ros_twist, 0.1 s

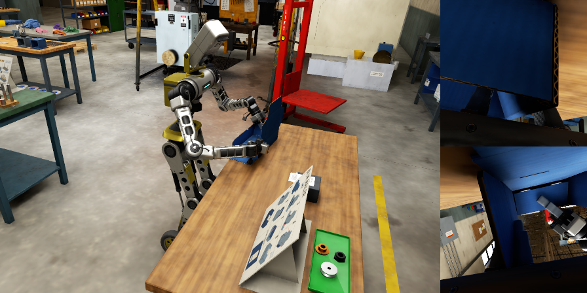R 480 -29 61, 14 96 -25, -99 14 0, 2. L 441 199 45, 63 -12 -76, 16 99 -3, 43. Base. Camera 766 -1634 887, -29 84 -47, 94 34 4

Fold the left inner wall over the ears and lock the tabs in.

right_twist: {linear: {x: 0.000, y: 0.000, z: 0.000}, angular: {x: 0.00, y: 0.00, z: 0.00}}
right_gripper: {position: 0.000}
left_twist: {linear: {x: 0.047, y: -0.017, z: -0.010}, angular: {x: 0.19, y: 0.69, z: -0.04}}
left_gripper: {position: 0.045}
cmd_vel: {linear: {x: 0.000, y: 0.000}, angular: {z: 0.00}}
